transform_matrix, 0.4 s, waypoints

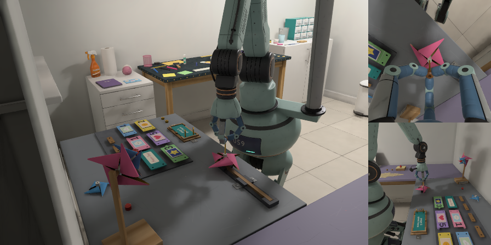R 293 65 884, 1 1 -100, 19 98 1, 11, tips 0 -13 131, 11 6 132, -12 6 131. Base. Camera 959 472 1301, -69 -60 -41, -64 77 -4
matrix: -0.981 0.192 0.009 0.293 0.192 0.981 0.008 0.065 -0.007 0.010 -1.000 0.884; gripper: 0.011; thumb: 0.000 -0.013 0.131; index: 0.011 0.006 0.132; middle: -0.012 0.006 0.131
base: 0.000 0.000 0.000

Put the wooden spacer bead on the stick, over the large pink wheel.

matrix: -0.981 0.192 0.009 0.293 0.192 0.981 0.008 0.065 -0.007 0.010 -1.000 0.876; gripper: 0.000; thumb: 0.000 -0.009 0.129; index: 0.003 0.002 0.126; middle: -0.004 0.002 0.126
base: -0.001 0.000 0.000
